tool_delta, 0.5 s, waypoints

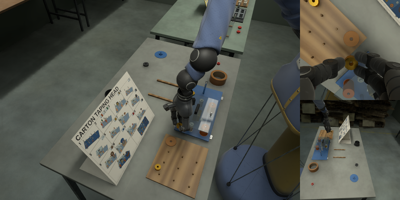R 137 760 571, 1 100 -1, -27 1 96, 16, tips 0 -21 176, 15 18 178, -15 18 178. Base. Camera 903, 0 73 69, 100 0 0

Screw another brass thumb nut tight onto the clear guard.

R467548503500500413486t500512496i500491497m500489496 B500500500
